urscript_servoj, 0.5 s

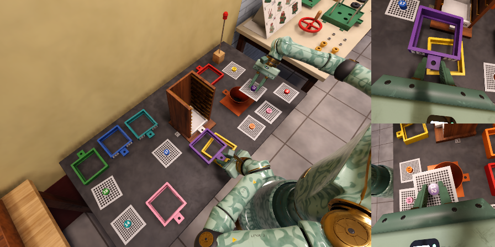R joints 65 41 -49 81 125 -99 -34, 558 -188 126, -3 61 -79, 100 7 2, 26. L joints 71 51 -98 137 46 -102 125, 436 183 70, 65 0 -76, 0 -100 -1, 31. Torso joints 268. Base. Camera 351 476 895, 34 -32 -88, -70 -72 -1
servoj([1.1303, 0.7120, -0.8600, 1.4219, 2.1903, -1.7347, -0.6012]) # right
rq_move(194) # right
servoj([1.2456, 0.8957, -1.7086, 2.3985, 0.8036, -1.7866, 2.1867]) # left
rq_move(183) # left
set_torso([0.268])
set_base([0.000, 0.000, 0.0000])

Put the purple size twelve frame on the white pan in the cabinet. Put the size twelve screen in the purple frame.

servoj([1.1622, 0.5391, -0.9352, 1.5512, 2.0232, -1.5977, -0.3574]) # right
rq_move(225) # right
servoj([1.2735, 0.8008, -1.7055, 2.3719, 0.8790, -1.8523, 2.2396]) # left
rq_move(218) # left
set_base([0.000, 0.000, -0.0004])
